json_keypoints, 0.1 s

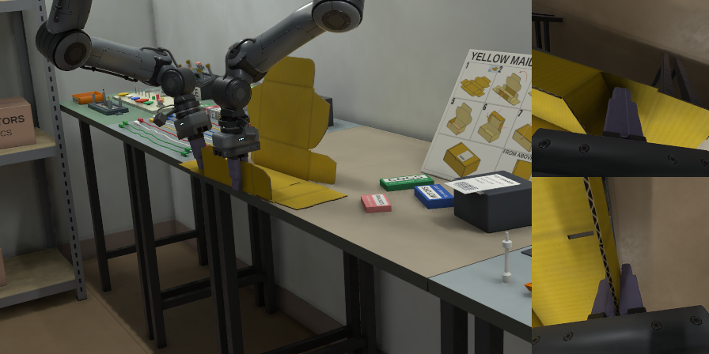R 215 104 836, 1 0 -100, -97 23 -1, 7. L 284 297 842, 1 -31 -95, 22 93 -30, 0. Base. Camera -969 -1135 1327, 69 67 -27, 68 -73 -7
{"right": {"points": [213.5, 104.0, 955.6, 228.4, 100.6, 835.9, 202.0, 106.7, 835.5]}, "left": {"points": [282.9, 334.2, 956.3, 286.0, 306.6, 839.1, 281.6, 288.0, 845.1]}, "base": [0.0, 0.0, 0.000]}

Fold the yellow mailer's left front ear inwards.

{"right": {"points": [212.4, 102.9, 953.7, 225.2, 100.2, 833.8, 201.2, 105.6, 833.6]}, "left": {"points": [299.9, 301.3, 956.8, 298.0, 275.3, 839.3, 293.6, 256.6, 845.2]}}
